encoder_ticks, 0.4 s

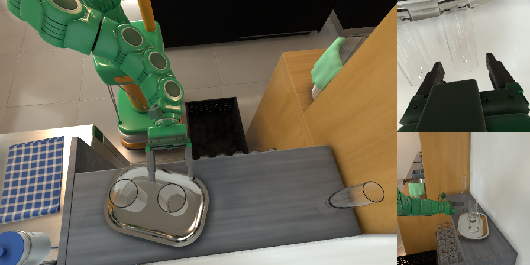R joints -34 6 29 34 11 -27 125, 728 223 112, 99 0 -11, 0 100 0, 82. Camera 870 278 670, -40 4 -91, 12 99 -1
1659,2113,2377,2437,2169,1742,3467,82

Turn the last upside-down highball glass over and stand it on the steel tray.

1629,2071,2363,2440,2387,1765,3381,94
